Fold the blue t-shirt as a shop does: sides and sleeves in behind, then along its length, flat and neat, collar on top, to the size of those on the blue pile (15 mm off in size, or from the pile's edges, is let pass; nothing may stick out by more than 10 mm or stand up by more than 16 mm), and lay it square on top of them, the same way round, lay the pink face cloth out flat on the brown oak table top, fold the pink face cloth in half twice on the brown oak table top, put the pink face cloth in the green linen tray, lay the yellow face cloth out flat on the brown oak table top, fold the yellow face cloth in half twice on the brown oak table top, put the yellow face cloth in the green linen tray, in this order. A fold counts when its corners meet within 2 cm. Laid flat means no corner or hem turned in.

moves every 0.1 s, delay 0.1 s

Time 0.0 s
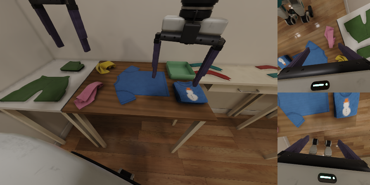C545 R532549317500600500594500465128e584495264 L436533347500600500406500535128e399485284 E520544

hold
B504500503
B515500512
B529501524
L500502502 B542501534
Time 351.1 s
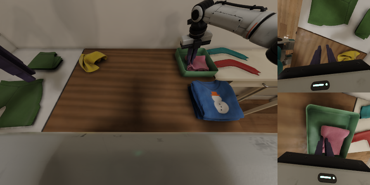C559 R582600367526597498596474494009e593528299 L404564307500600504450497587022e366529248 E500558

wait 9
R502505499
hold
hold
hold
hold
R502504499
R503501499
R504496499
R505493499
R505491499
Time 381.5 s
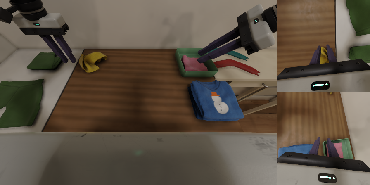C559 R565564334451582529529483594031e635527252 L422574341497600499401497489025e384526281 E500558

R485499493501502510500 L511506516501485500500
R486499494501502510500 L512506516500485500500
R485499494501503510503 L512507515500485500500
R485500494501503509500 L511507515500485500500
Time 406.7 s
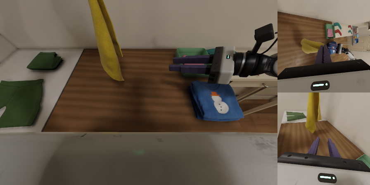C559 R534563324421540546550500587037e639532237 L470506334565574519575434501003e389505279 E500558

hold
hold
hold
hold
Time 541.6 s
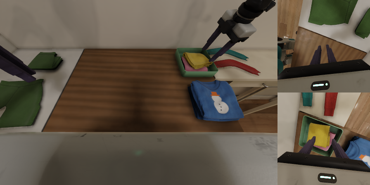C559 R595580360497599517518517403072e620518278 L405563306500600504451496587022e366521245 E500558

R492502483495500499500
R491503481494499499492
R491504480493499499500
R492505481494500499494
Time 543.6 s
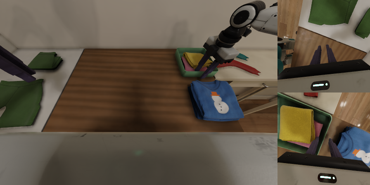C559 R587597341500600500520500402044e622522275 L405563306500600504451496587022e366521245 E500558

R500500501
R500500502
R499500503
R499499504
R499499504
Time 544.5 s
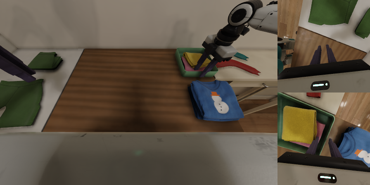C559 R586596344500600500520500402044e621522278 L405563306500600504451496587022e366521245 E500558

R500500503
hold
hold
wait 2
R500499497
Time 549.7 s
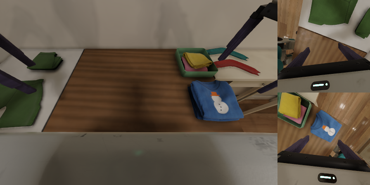C559 R579552301501600500534499406128e632512255 L405563306500600504451496587128e366521245 E500558

done
